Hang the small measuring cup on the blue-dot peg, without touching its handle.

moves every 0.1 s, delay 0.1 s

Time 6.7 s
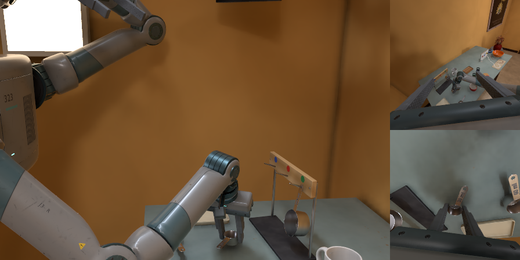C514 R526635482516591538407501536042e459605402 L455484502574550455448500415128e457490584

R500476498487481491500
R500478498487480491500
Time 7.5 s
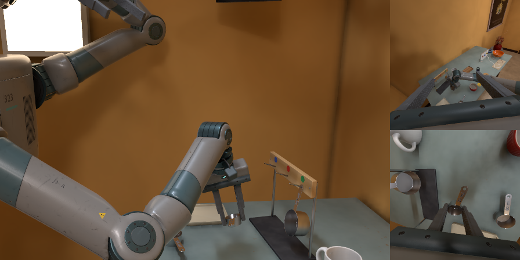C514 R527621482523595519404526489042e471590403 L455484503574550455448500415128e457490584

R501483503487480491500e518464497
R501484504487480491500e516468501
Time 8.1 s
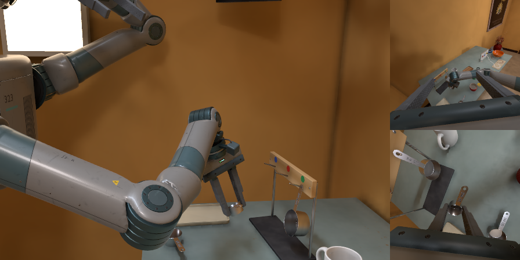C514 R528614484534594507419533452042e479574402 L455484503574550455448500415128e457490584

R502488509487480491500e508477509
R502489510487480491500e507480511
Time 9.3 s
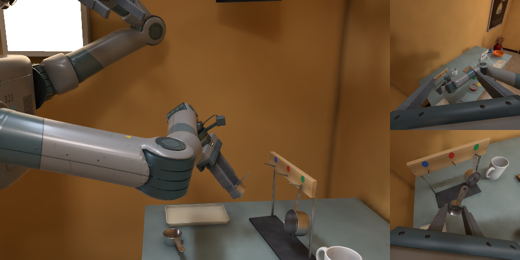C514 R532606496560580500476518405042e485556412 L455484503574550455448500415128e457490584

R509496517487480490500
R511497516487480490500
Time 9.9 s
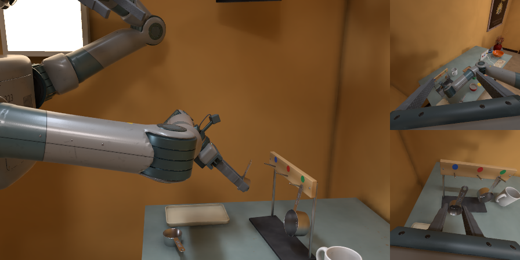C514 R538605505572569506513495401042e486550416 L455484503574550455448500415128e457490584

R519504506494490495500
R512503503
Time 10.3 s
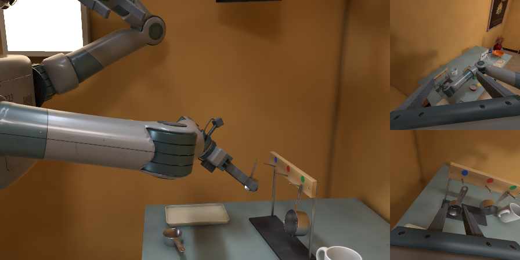C514 R544607507575565510525485404042e486549417 L455484503574550455448500415128e457490584

hold
hold
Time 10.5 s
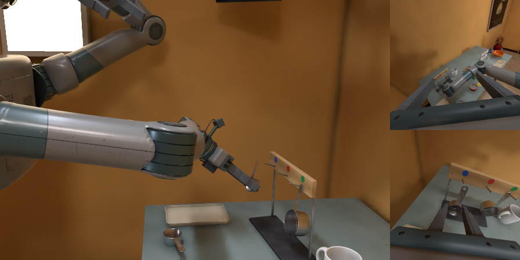C514 R544607508575565510526485405042e486549417 L455484503574550455448500415128e457490584

R500499499
R503500500
R505500501
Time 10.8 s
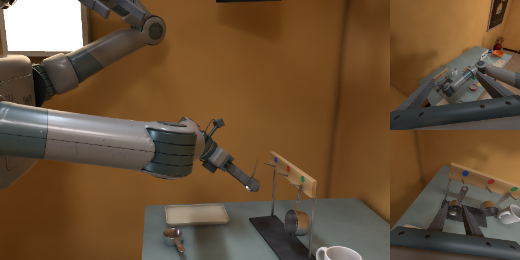C514 R545607508575565510526485405042e486549417 L455484503574550454448500415128e457490584

R506501501
R506501501
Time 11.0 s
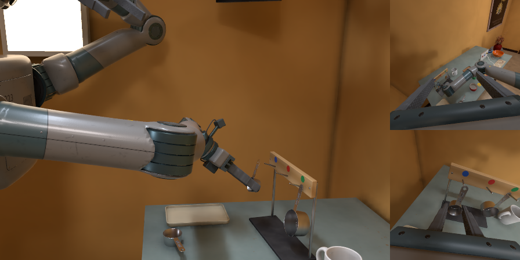C514 R545607508575565510526485405042e486550418 L455484503574550455448500415128e457490584

R505501501e500497505
R506501501e500497505
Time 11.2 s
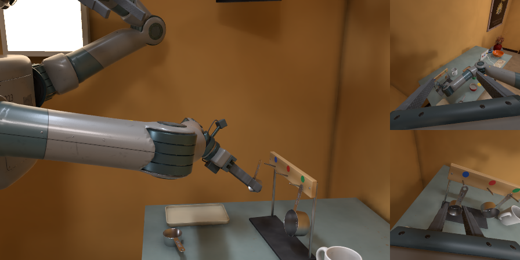C514 R547608508575565510526485405042e486550418 L455484503574550455448500415128e457490584

R506501501e500498505
R506501501e499502503
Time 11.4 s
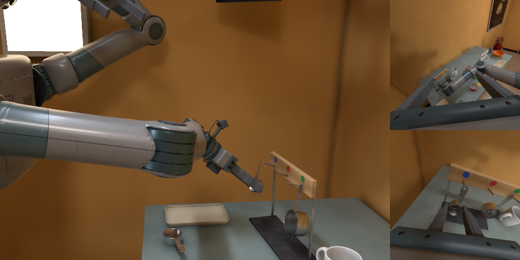C514 R547608508575565510526485405042e486549419 L455484503574550455448500415128e457490584

R506501500
R506501500
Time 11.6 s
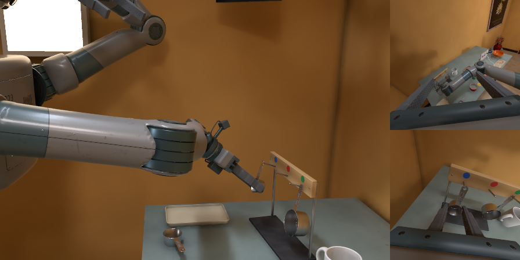C514 R549609509575565510526485405042e486549419 L455484503574550455448500415128e457490584

R506501501
R506501501
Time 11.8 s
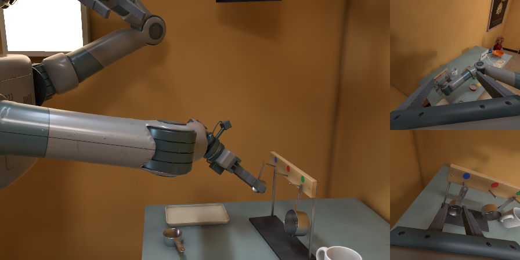C514 R550609509575565510526485405042e486549420 L455484503574550455448500415128e457490584

R506501501
R506502501
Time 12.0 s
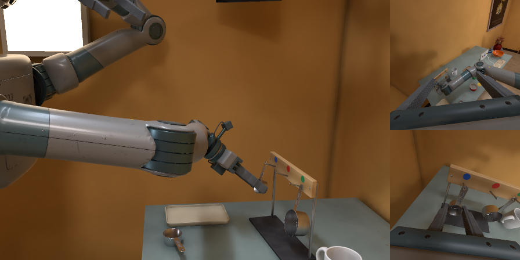C514 R551609509575565510526485405042e485550420 L455484503574550455448500415128e457490584

R505502501
R506501501
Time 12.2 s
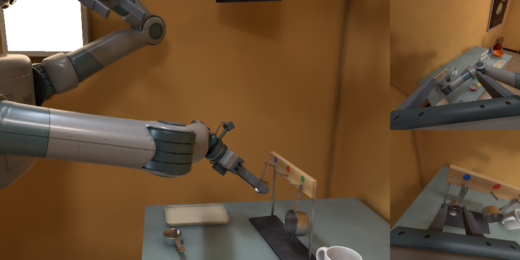C514 R552610510575565510526485405042e485550421 L455484503574550455448500415128e457490584

R506501501
R506501501
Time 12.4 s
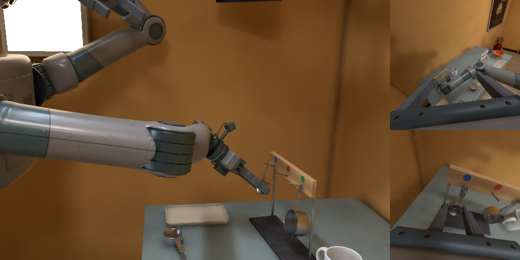C514 R553610510575565510526485405042e485550421 L455484503574550455448500415128e457490584

R506502500
R506501500
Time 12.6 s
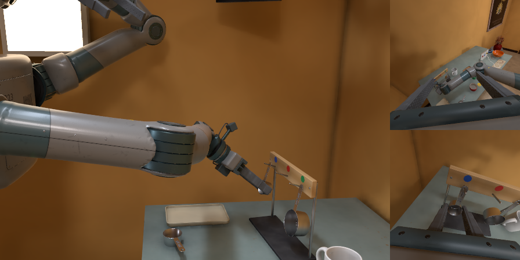C514 R554611510575565510526485405042e485550422 L455484503574550455448500415128e457490584

R505501500
R504500500
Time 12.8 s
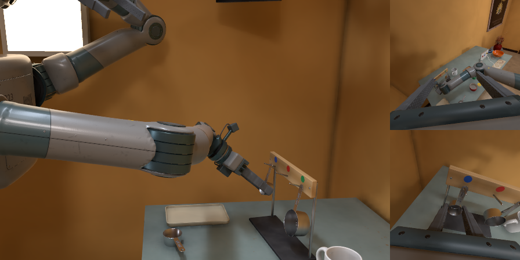C514 R556611510575565510526485405042e485551422 L455484503574550455448500415128e457490584

hold
hold
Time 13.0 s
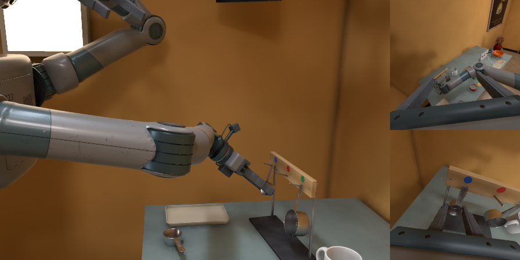C514 R557611511575565510526485405042e485551423 L455484503574550455448500415128e457490584

R499499499
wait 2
R499499499500500500525
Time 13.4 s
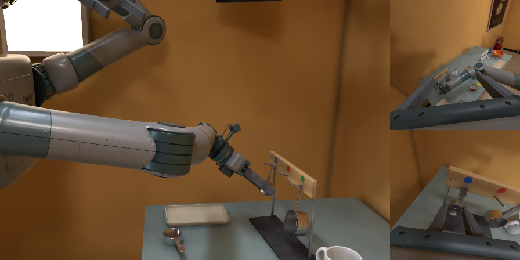C514 R557612511575565510526485405042e485551423 L455484503574550455448500415128e457490584

R499500499
hold
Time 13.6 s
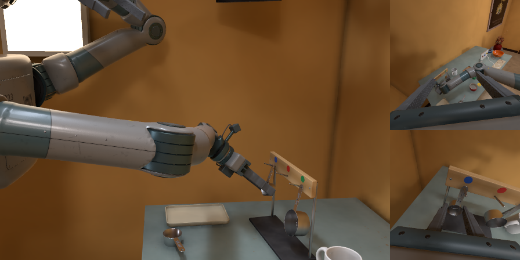C514 R557612511575565510526485405060e485551423 L455484503574550454448500415128e457490584

R498499499
R492496498
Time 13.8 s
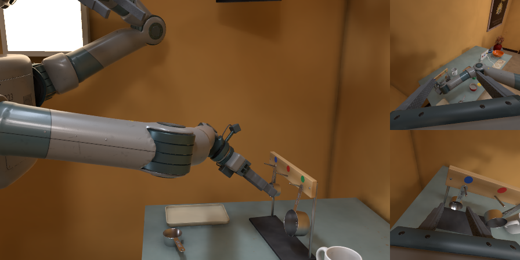C514 R557612511575565510526485405067e485551423 L455484503574550454448500415128e457490584

R485493496
R476489494
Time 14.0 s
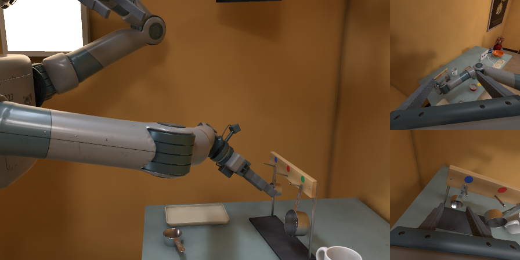C514 R556612511575565510526485405067e485551423 L455484503574550454448500415128e457490584

R468485492
R460480491
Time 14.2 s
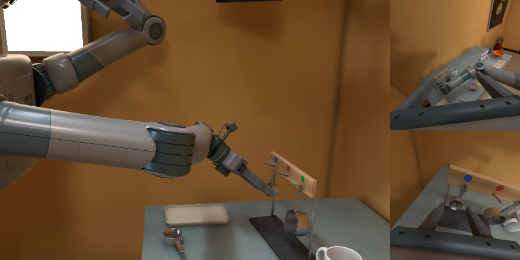C514 R553610510575565510526485405067e485551421 L455484503574550454448500415128e457490584

R456476490e503487487
R456473489e503485490
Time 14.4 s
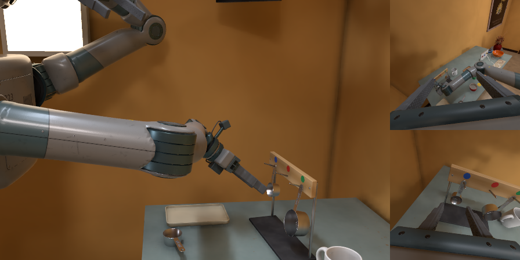C514 R549609509575565510526485405067e486550419 L455484503574550454448500415128e457490584

R459471490e503483491
R464473491e502486495
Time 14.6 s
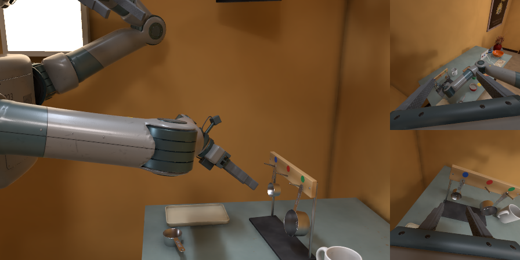C514 R542605508576565510526485405067e486547417 L455484503574550454448500415128e457490584

R469475492e502485496
R475479494e501489499
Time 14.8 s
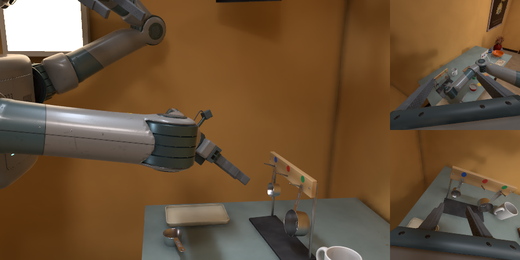C514 R534599506576565510526485405067e487545415 L455484503574550454448500415128e457490584

R480483495e501491499
R487488497
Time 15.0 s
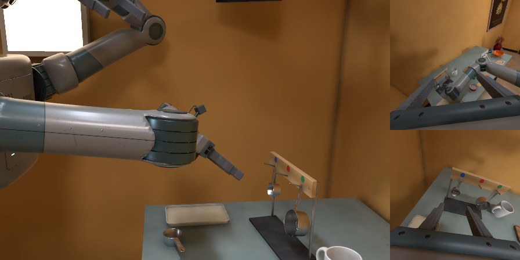C514 R531597506576565510526485405067e487542415 L455484503574550454448500415128e457490584

hold
hold
